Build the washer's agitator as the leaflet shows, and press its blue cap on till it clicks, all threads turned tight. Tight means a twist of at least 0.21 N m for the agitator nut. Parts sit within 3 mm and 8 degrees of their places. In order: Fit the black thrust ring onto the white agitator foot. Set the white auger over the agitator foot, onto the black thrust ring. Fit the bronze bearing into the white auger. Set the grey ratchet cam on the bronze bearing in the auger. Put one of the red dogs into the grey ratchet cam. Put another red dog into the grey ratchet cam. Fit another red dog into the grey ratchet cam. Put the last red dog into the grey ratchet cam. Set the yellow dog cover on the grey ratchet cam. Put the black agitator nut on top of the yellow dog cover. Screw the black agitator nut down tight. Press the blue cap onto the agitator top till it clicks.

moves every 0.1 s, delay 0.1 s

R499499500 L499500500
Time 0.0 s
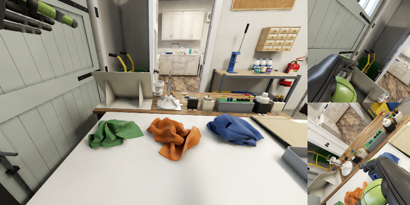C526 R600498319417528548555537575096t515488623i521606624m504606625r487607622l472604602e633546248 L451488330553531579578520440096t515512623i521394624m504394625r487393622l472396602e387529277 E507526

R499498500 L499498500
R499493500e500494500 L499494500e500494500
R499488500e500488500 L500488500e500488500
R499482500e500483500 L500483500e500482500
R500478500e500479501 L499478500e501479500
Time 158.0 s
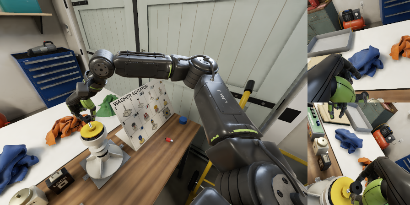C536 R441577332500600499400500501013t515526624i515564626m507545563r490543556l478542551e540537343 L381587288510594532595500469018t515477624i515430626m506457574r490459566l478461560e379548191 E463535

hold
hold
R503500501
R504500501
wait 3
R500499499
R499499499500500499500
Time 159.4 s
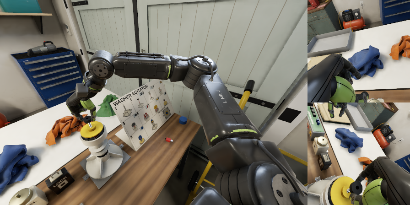C536 R440578333501600499400501501013t515526624i515564626m507545563r490543556l478542551e539537343 L381587288510594532595500469018t515477624i515430626m506457574r490459566l478461560e379549191 E463535

R502505499
R502505499
R502505500
R501505500
R501504500
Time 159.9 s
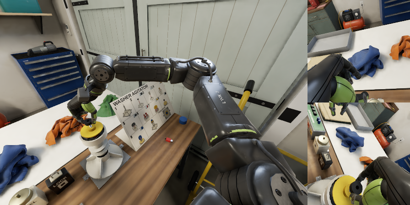C536 R440581332501600499400501501013t515526624i515564626m507545563r490543556l478542551e539539344 L381587288510594532595500469018t515477624i515430626m506457574r490459566l478461560e379548191 E463535

R501504499
R501505499
R501504499
R502503500
hold
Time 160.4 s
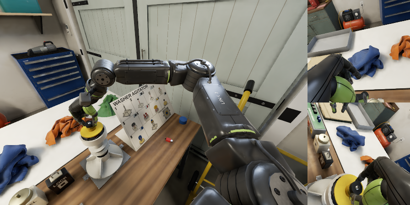C536 R440584332501600499400501501014t515526624i515564626m507545563r490543556l478542551e539540344 L381587288510594532595500469018t515477624i515430626m506457574r490459566l478461560e379549191 E463535

hold
R501501500t502511497i502490497
Rt500503499i500497499
Rt500499500i500501500
Rt500497500i500504500
Rt500495500i500506500r500500501
Rt500492500i500510499m500500502r500499502l500500503
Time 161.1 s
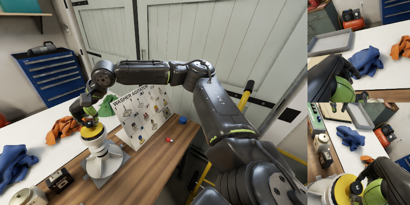C536 R440585333501600499400501501018t515523624i515567626m507545563r490543556l478542551e539540344 L381587288510594532595500469018t515477624i515430626m506457574r490459566l478461560e379549191 E463535

Rt500497500i500507499m500498507r500498506l501498505
Rt500501500i500503500m500499509r500499504l501498506
R503498499m500499507r500497504l500499503
R510497501i500499500m500501505r500498503l500500502
R516497504r500499503l500500502
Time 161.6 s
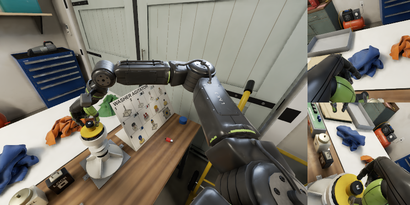C536 R441585332501600499400501501024t515520624i515574626m507543572r490540562l478540557e540540344 L381587288510594532595500469018t515477624i515430626m506457574r490459566l478461560e379549191 E463535

R518498513
R519499518r500501502e517501500
R520499510i500493500l501499501e518502500
R519499495i501493500e515499499
R510499480i500498500
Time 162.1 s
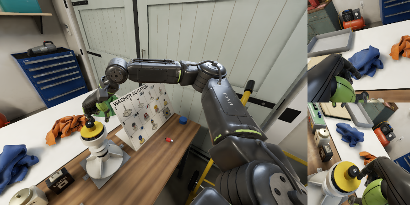C536 R450584337501600499400501501024t515520624i515574625m507544574r490540565l478539559e548541344 L381587288510594532595500469018t515477624i515430626m506457574r490459566l478461560e379549191 E463535

R499500472
R487500474i501503500
R479501485i500508501
R480501504i500510501
R488501521i499512502
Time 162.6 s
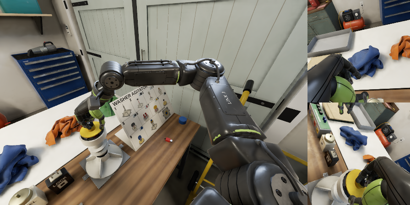C536 R446584328501600499400501501020t515521624i516567624m507544574r490540566l479539559e545539345 L381587288510594532595500469018t515477624i515430626m506457574r490459566l478461560e378549192 E463535

R502500530i498510501
R515501529i498504500
R522500513i498497500
R519498494i499496500
R509497478i500495500e504493498
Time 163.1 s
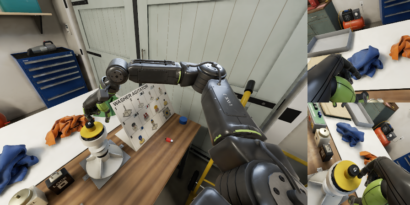C536 R450585337501600499400501501026t515521624i515578626m507544574r490540566l479539559e548542344 L381587288510594532595500469018t515477624i515430626m506457574r490459566l478461560e378548190 E463535

R498499472i501495499
R486500473
R479501485
R481501505i500509502
R489501521i499510502
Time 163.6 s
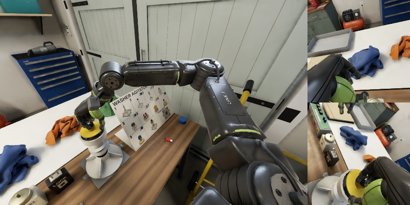C536 R446584328501600499400501501020t515520624i516567624m507544574r490540566l479539559e545539345 L381587288510594532595500469018t515477624i515430626m506457574r490459566l478461560e378549192 E463535

R502500530i498509501
R514501530i498503500
R521501514i498496500
R520499495i499495500
R509498479i500496499e505493498
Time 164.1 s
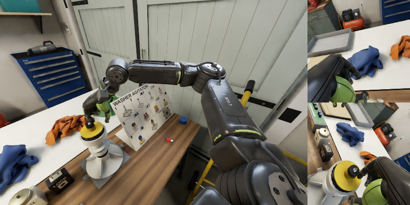C536 R450585337501600499400501501025t515521624i515577626m507544574r490540566l479539559e548542344 L381587288510594532595500469018t515477624i515430626m506457574r490459566l478461560e379548191 E463535

R498498472
R486499474i501500500
R479501485
R481502504i500509502
R489501521i499510502
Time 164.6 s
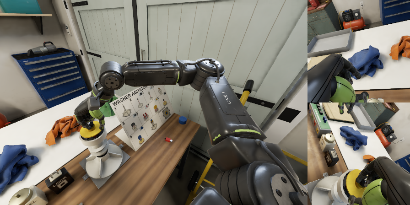C536 R446584328501600499400501501020t515521624i516567624m507544574r490540566l479539559e545539345 L381586288510594532595500469018t515477624i515430626m506457574r490459566l478461560e378549192 E463535

R502501530i498508501
R514501529i498502500
R521501514i499496499
R520499495i500496499
R509498479i500496499
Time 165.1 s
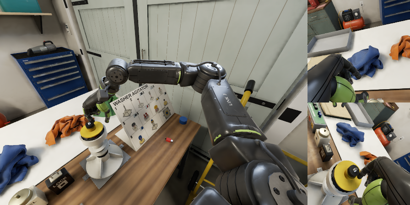C536 R449585338501600499400501501025t515521624i515578626m507544574r490540566l479539559e548542344 L382587288510594532595500469018t515477624i515430626m506457574r490459566l478461560e379548191 E463535

R498498472i500497500e495493499
R486499474e483491499
R479501485
R481502504i500509502
R487502519i499511502
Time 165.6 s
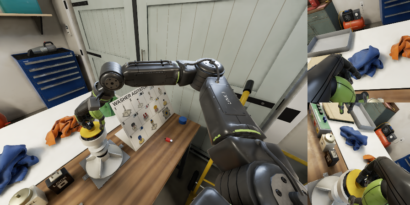C536 R447584328501600499400501501020t515520624i516566624m507544574r490540566l479539559e545539344 L381586288510594532595500469018t515477624i515430626m506457574r490459566l478461560e378549191 E463535

R495501519i498509501
Ri498504500
hold
Ri499497499
Ri499496499
